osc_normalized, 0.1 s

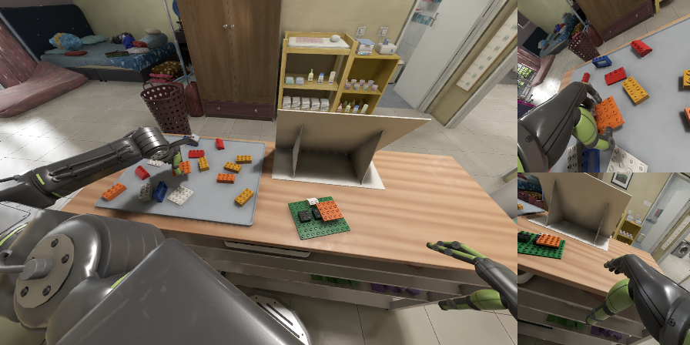R 389 -241 73, 16 39 -91, 91 31 29, 96, tips 15 -12 123, 21 106 124, 4 106 125, -13 107 122, -28 104 102. L 305 533 52, 1 0 -100, -60 -80 -1, 35, tips 16 -13 111, 15 -82 113, 6 -44 65, -9 -41 58, -21 -40 52. Base. Head 33 47. Camera 84 45 509, 57 38 -73, 55 -84 0

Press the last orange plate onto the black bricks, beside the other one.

[0.004, 0.001, -0.002, 0.000, 0.000, 0.000, -1.00, 0.000, 0.000, 0.000, 0.000, 0.000, 0.000, 0.000, 0.000, 0.000, 0.000, 0.000, 0.000, 0.000, 0.000, 0.000, 0.098, -0.143, 0.024, -0.001, -0.002, -0.007, 0.58, 0.000, 0.000, 0.000, 0.000, 0.000, 0.000, 0.000, 0.000, 0.000, 0.000, 0.000, 0.000, 0.000, 0.000, 0.000, 0.000, 0.000, 0.000, 0.000, 0.000]
